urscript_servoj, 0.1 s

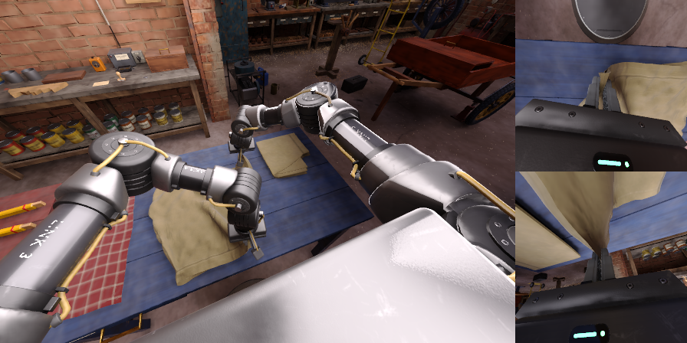R joints 86 14 -113 69 -53 -25 -25, 711 -174 914, 52 -9 -85, 17 98 0, 4. L joints 84 -16 -111 105 -72 -8 18, 304 -66 896, -5 1 -100, 20 98 0, 9. Torso joints 816. Base. Camera 121 -28 1506, 58 -23 -78, -37 -93 0
servoj([1.4937, 0.2401, -1.9801, 1.2064, -0.9184, -0.4337, -0.4389]) # right
rq_move(246) # right
servoj([1.4612, -0.2817, -1.9302, 1.8269, -1.2625, -0.1407, 0.3225]) # left
rq_move(235) # left
set_torso([0.816])
set_base([0.000, 0.000, 0.0000])

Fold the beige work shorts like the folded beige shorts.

servoj([1.5124, 0.2190, -1.9585, 1.2156, -0.9770, -0.4399, -0.3820]) # right
rq_move(242) # right
servoj([1.5172, -0.2707, -1.9407, 1.8863, -1.2301, -0.1055, 0.3370]) # left
rq_move(244) # left
set_torso([0.813])
set_base([0.000, 0.000, 0.0002])
